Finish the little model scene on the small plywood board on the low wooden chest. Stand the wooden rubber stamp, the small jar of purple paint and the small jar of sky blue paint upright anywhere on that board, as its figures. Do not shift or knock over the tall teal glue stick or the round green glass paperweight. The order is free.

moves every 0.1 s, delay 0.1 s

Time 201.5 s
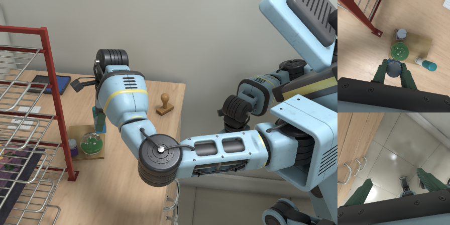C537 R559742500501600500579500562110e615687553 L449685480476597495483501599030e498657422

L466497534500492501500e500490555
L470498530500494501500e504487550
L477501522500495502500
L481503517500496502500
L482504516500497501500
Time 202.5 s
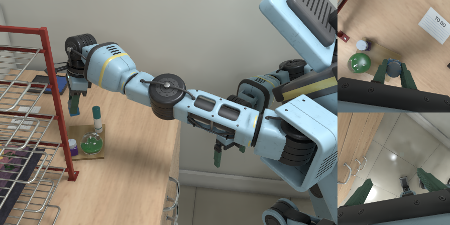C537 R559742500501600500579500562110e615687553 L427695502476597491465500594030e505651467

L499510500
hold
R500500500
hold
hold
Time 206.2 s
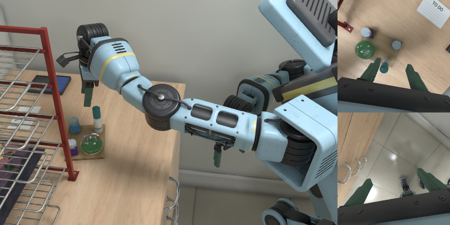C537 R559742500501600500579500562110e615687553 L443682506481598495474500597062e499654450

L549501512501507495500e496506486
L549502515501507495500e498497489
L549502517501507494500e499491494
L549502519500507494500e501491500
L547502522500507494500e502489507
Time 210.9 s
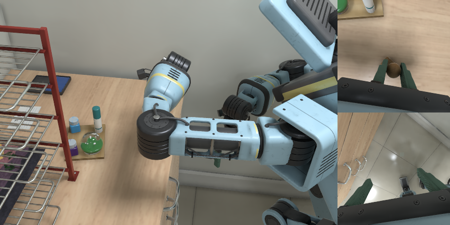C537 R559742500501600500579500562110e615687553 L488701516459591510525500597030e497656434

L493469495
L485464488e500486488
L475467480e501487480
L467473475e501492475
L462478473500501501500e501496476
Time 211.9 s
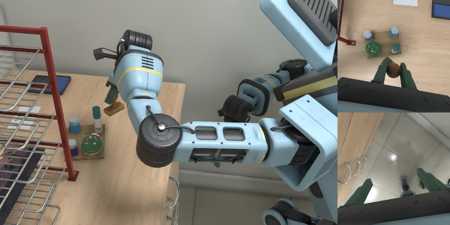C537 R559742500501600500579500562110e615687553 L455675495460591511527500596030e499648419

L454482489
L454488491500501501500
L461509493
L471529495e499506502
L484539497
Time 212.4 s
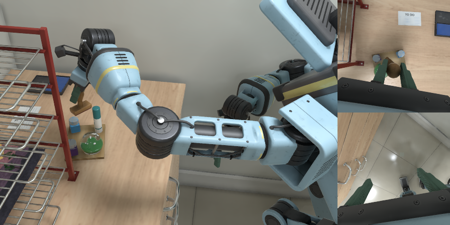C537 R559742500501600500579500562110e615687553 L432678490460591511527501596030e498648424

L495539499
L500529500
L501518500
L501509500
hold
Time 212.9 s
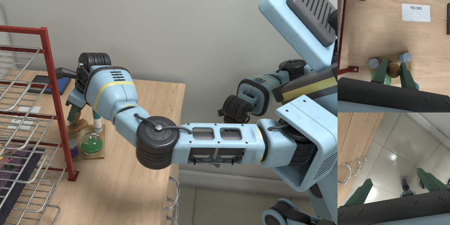C537 R559742500501600500579500562110e615687553 L432689490459591511527501596030e498653422

hold
hold
L499504502501502500500
L498509504
L499516503500502500500
L500519503500503500500
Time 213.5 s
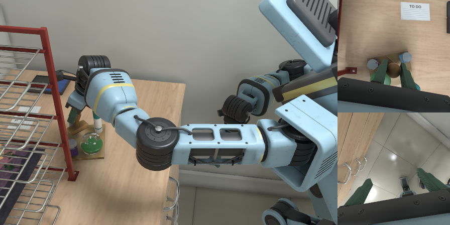C537 R559742500501600500579500562110e615687553 L431692491460591513529500596030e498654422

L500520501
L500519500
L500514500
L500508500
L500504500
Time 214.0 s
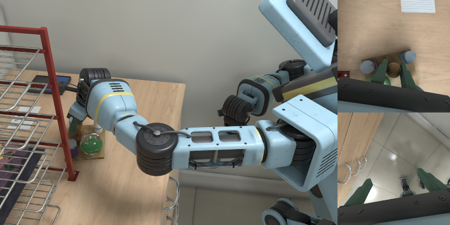C537 R559742500501600500579500562110e615687553 L431702491460591513532500595030e498658421

L500503500500500500517
hold
hold
hold
hold
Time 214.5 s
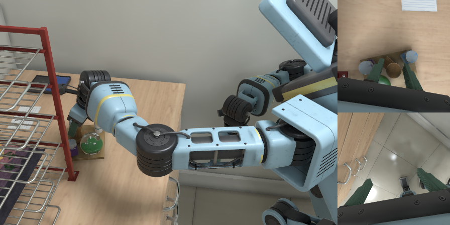C537 R559742500501600500579500562110e615687553 L431703491460591513532500595047e498658421

hold
L500490500
L501478500500500501500e500490500
L507465497e501486495
L515456494500500500540e502486490
L524456490500500499540e503488485
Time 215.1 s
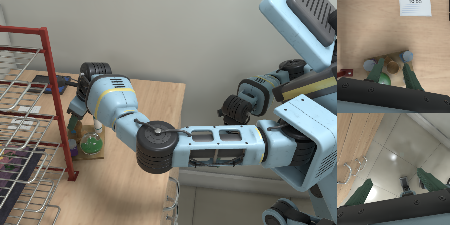C537 R559742500501600500579500562110e615687553 L435688490459590514532500595049e498653419

L531460487500500500540
L533466486500500500526
L531472487
L522481490
L514489493
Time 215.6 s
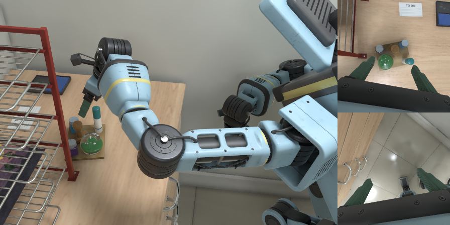C537 R559742500501600500579500562110e615687553 L450671484459590514532500595089e501649410

L507497497
hold
hold
hold
L500500500
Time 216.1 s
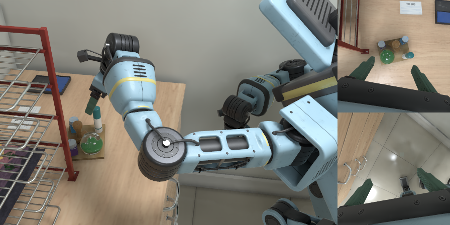C537 R559742500501600500579500562110e615687553 L452670483459590514532500595089e501649409

hold
hold
hold
hold
hold
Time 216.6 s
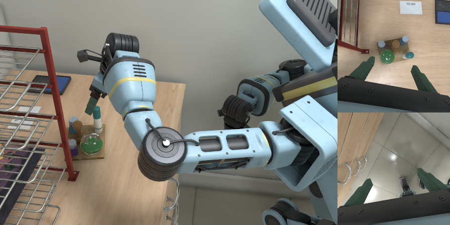C537 R559742500501600500579500562110e615687553 L452670483460590514532500595089e501649409

done
